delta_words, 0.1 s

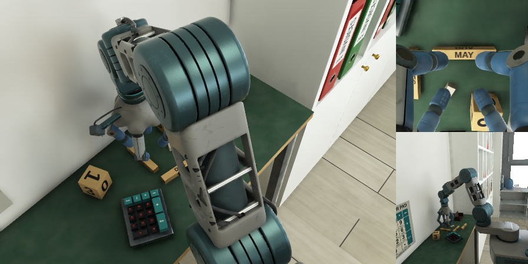R -137 702 488, 0 100 0, -1 0 100, 54, tips 0 -36 157, 36 0 157, 0 36 157, -36 0 157. Camera 765, -2 81 59, 100 3 0

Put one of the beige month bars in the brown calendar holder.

R right 0 tipaway 0 open 1t500500500i500500500m500500500r500500500
